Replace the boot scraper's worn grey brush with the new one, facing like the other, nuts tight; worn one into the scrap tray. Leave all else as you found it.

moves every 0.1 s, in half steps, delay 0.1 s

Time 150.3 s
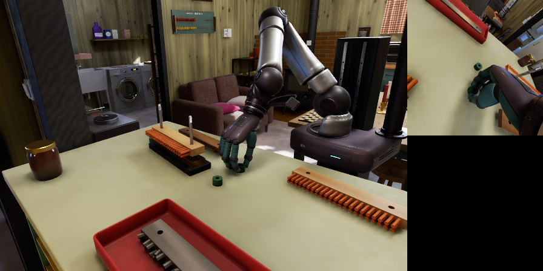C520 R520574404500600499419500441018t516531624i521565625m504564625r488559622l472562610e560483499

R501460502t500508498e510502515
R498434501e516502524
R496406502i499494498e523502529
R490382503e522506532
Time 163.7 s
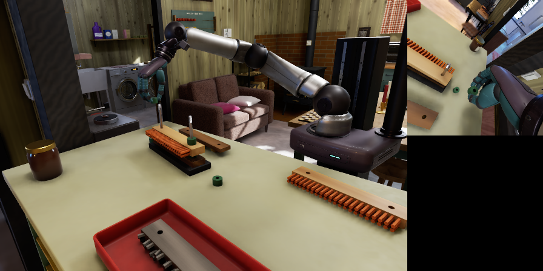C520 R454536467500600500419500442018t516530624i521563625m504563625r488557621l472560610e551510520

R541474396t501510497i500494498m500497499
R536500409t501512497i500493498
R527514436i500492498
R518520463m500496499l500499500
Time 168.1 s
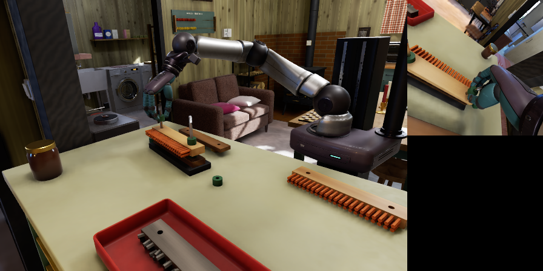C520 R461552447500600500419500442018t516529624i521562626m504563626r488556621l472559610e550512521

R502530499t501509498i499494498m500497499
R502514499t500507498i499495498
hold
R504500500
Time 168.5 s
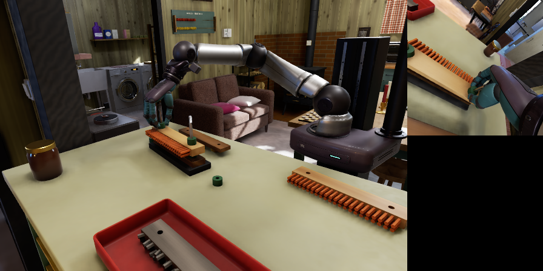C520 R461556447500600500419500442018t516530624i521562625m504563626r488556621l472559610e550513522

Rt501509498i500494499
Rt501510498
Ri500493498
Rt500505499i500497499m500498500
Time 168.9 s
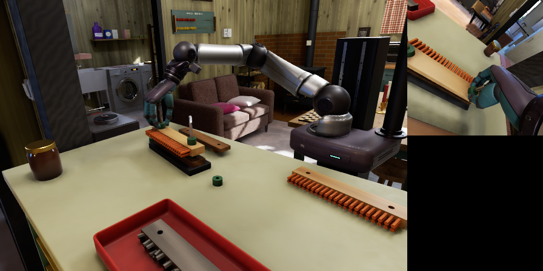C520 R461556447500600500419500442017t516530624i521562626m504563626r488556621l472559610e550513522

R502498499t500499500i499500500m500499500
R502496499t500498500i500502500m500502500r500502500l500502500
Rt500496500i500504500m500504500r500505500l500505500
R503490501t500490499i500511499m500511499r500517500l500514500
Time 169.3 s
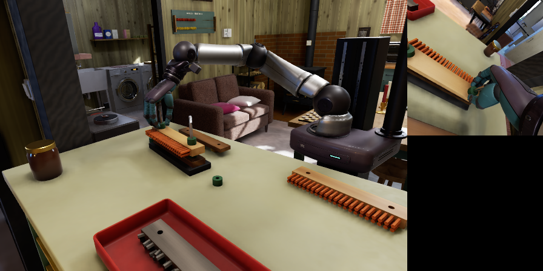C520 R461556447500600500419500442022t516528625i521564626m504565626r488558621l472561610e550513522

R504478500t500479500i500522500m500516500r500523501l499523501
R504456500t500471500i500529500m500528500r500529501l500532497
R504428498t500478500m500523500l500524496e500478487
R504412498r500516499l501513496e500474482
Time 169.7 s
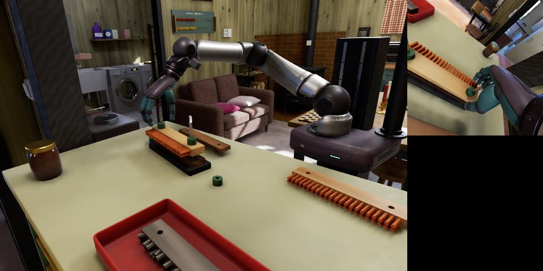C520 R461550447500600500419500442077t515500625i521594626m504592626r487589623l472594608e550510521

R504410498e499474480
R515424490
R535440476
R562454457500498500500
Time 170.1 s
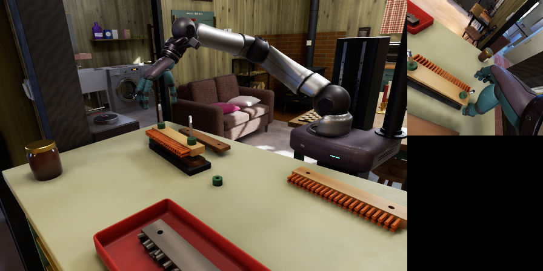C520 R463537445500600500419500442085t515497624i521596626m504596626r487597622l472596607e551505518

R587466441e532462498
R603476428500496500500e535462499
R611484422500496500500e536462496
R613490421500496500500e536460492
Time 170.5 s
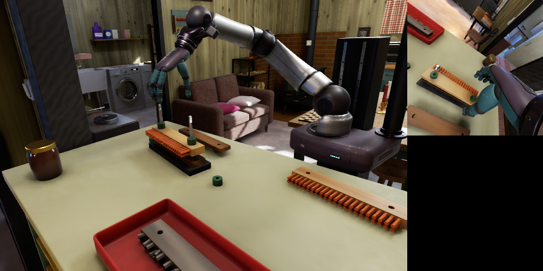C520 R478532434500600500420500440085t515496624i521596626m504596626r487597622l472596607e557499517

R614494419e533460486
R614496419499496498500e532458483
R614498419e527458478
R615498421500496500500e525460475
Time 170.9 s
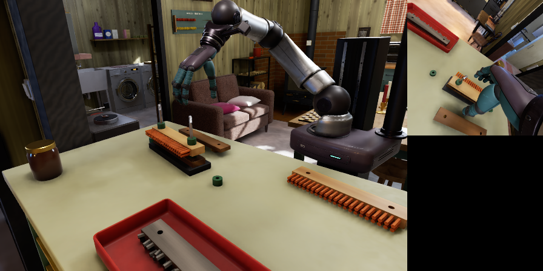C520 R498531420500600500421500439085t515496624i521596626m504596626r487597622l472596607e563491515

R613502421500496500500
R613504421
R612506420499496498500
R612510420
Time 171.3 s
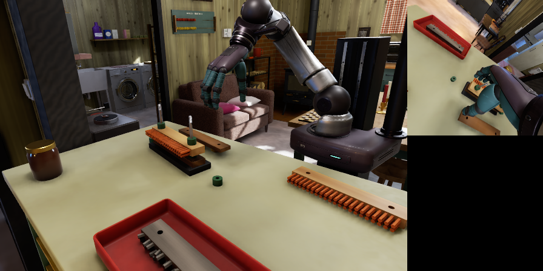C520 R517532406500600500422500437085t515496624i521596626m504596626r487597622l472596607e567484509

R612514420500496500500e518460449
R611518422500496500500
R611522422
R610528423499496498500
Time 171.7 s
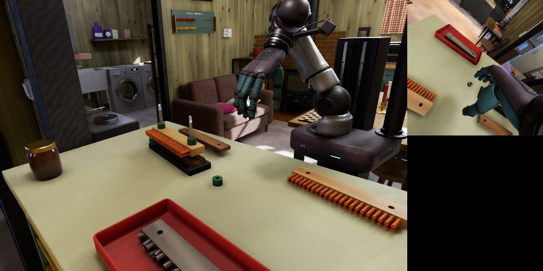C520 R536535392500600500423500436085t515496624i521596626m504596626r487597622l472596607e571477499

R610534423
R604542426500496500500
R601552429
R597566434500496500500
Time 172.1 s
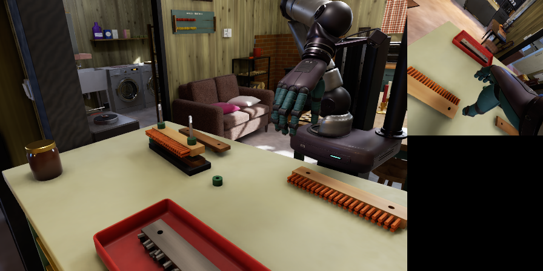C520 R554542378500600500425500434085t515496624i521596626m504596626r487597622l472596607e578469485

R589582440
R571582453e616468400
R543564470e593480427
R522546485e539494457
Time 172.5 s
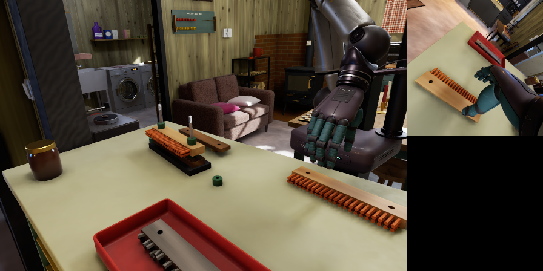C520 R567556369500600501426501433085t515496624i521596626m504596626r487597622l473596607e596463468

R512538492e479502475
R511540495e448506479
R511540495
R507542497
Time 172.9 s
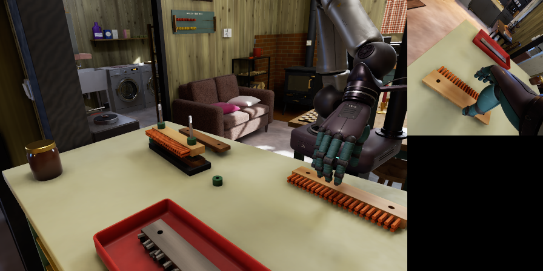C520 R569562368500600500426500433085t515497624i521596626m504596626r487597622l473596607e590464463

R505538497
R503528501
R501516502
hold
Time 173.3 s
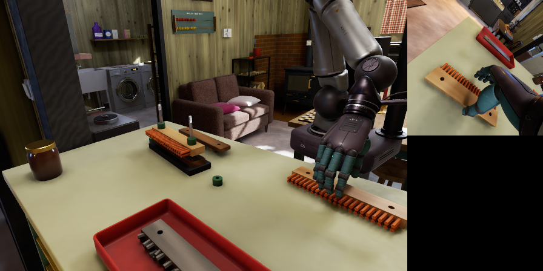C520 R569568367500600500426500433085t515496624i521596626m504596626r487597622l473596607e585465460

hold
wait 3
R498498505
hold
R498500505
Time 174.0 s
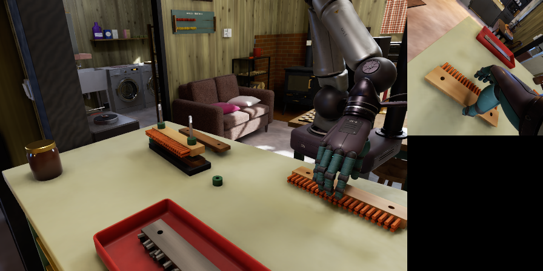C520 R569568367500600500426500433085t515496624i521596626m504596626r487597622l473596607e585465460

hold
hold
hold
R500512504t500501500r500499500l500501500
R502524504500498500500t500506501i500498500m500499500
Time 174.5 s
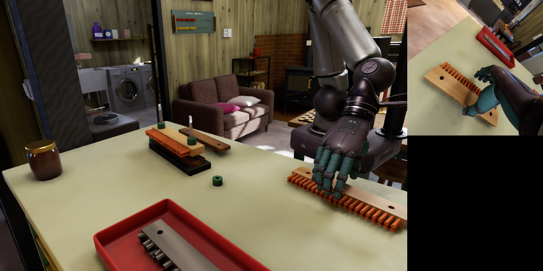C520 R569568367500600500426500433085t515497624i521596626m504596626r487597622l473596607e585465460

R502534504t500501500i499500500m500500499
R502534504i500499500m500499500
R501524502
R501512502
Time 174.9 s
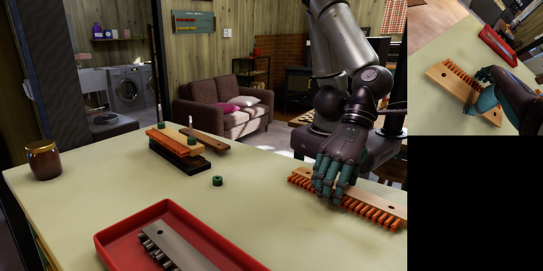C520 R569574368500600501426500433082t515498624i521595626m504596625r488596622l472597606e580466456

hold
R500500504i500501500
hold
hold
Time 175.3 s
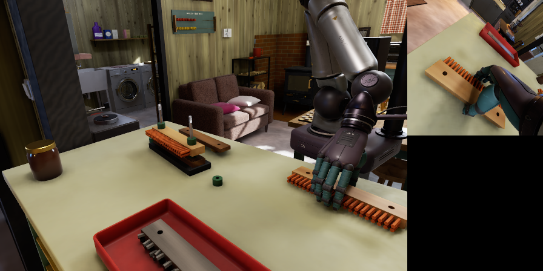C520 R569575368500600500426500433083t515498624i521596626m504595625r488596622l472597606e580466456

Rt500505500i500496500m500495500r500495500l500498501
hold
Rt500505500i500496500m500495500r500495500l500498501
Rt499505500i500496500m500495500r500495500l500496502
Rt499505500i500496500m500495500r500495500l500496502
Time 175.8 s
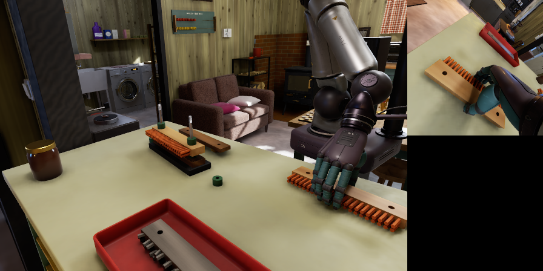C520 R569575368500600500426500433072t516503624i521591626m504590626r488591622l472594607e580466456

Rt500505500i500496500m500495500r500495500l500496501
Rt500499500i500496500m500495500r500495500l500496501
Rt500504500i500499500m500499500l500495500
Rt500513500i500495500m500498499l500498499
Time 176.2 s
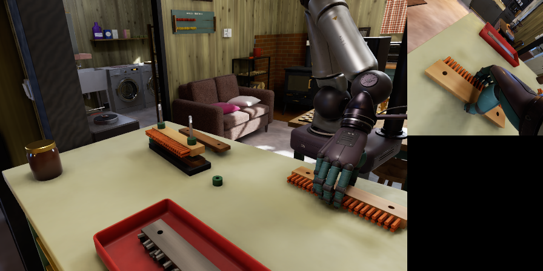C520 R569575368500600500426500433067t515504624i521587625m504585626r488584622l473586610e580466456

Rt501522499i500493500m500497499
R501496502t501522498i500491500m500495499r500497500
R499490503t501521498i500489500m500493499l499500499
R499476503
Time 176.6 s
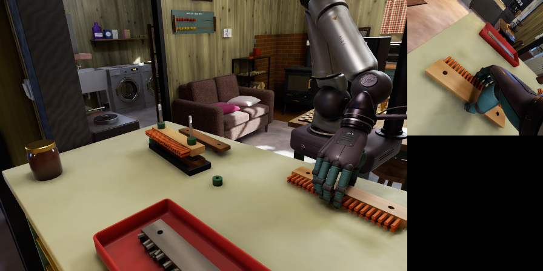C520 R569575368500600501426500433064t516508624i521588625m504587625r487585622l473585609e580466456

R499458503t500520498
R495440504e548486539
R491424509e573482547
R485416511e616482542
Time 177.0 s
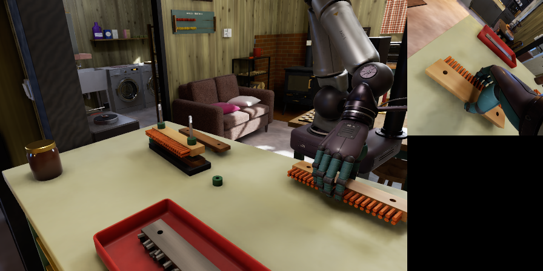C520 R569568368500600500426500433064t516508624i521588625m504586625r487584622l472584609e588464462

R481418516e658486524
R475426517e662496509
R467428520
R458428524497500499500
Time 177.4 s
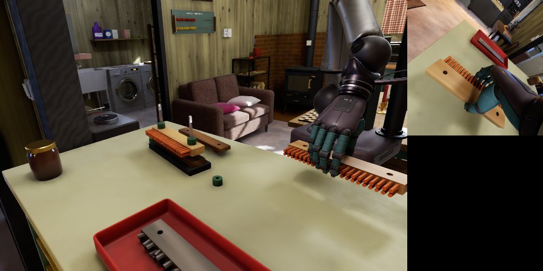C520 R565555370500600501426500433064t516508624i521588625m504586625r487584622l472584609e613463465

R441424535t499520498
R421422549
R404428559
R396438565
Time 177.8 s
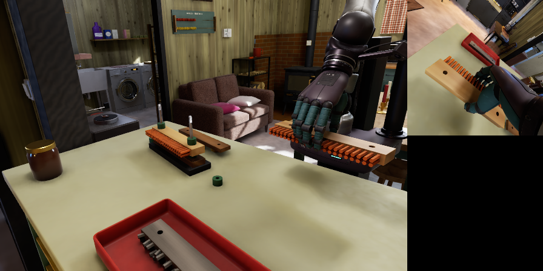C520 R554542376500600499426500433064t515508624i521588625m504586625r487584622l472584609e621464467

R389450569
R385460570
R382470572
R382476572
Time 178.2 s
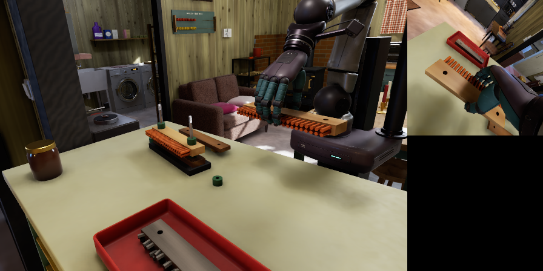C520 R535534388500600499426500433064t515508624i521588625m504586625r487585622l472584609e617463467

R380482573
R382486572
R380492573
R380496573
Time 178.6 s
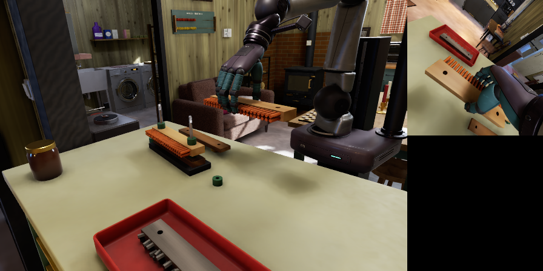C520 R515531400500600500426500433064t515508624i521588625m504586625r487585622l472584609e606462465

R380498573
R382498574
R382500574500502500500
R383502571
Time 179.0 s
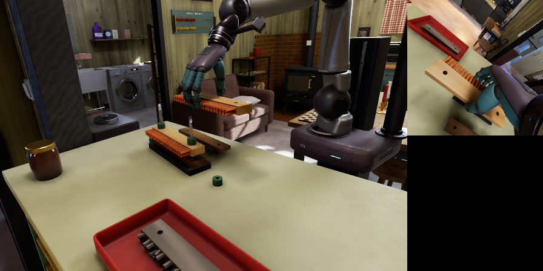C520 R494531412501600500426500433064t515508624i521588625m504586625r487585622l472584609e591463465

R391506568e409520515
R404510559t498520498e417522517
R429514545
R453514531
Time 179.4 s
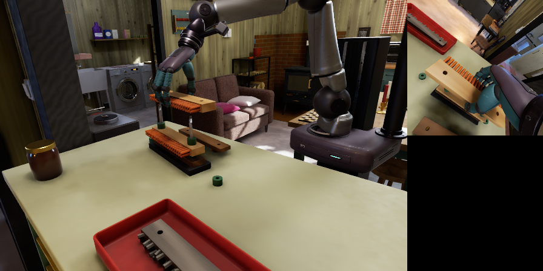C520 R476532423501600500426500433064t514508624i521588625m504586625r487585622l472584609e577467467

R476514516
R493510508
R501506502501500502500
R503502501t501521498
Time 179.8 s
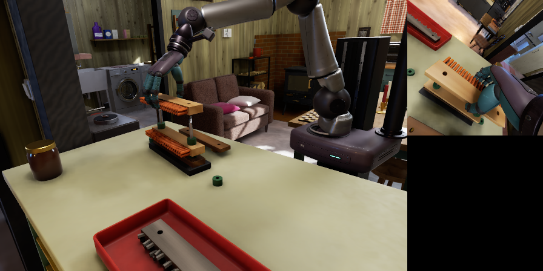C520 R471535426501600500426500433064t514507624i521587626m504586625r487585622l472584609e574468468

hold
hold
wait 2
R504498500
hold
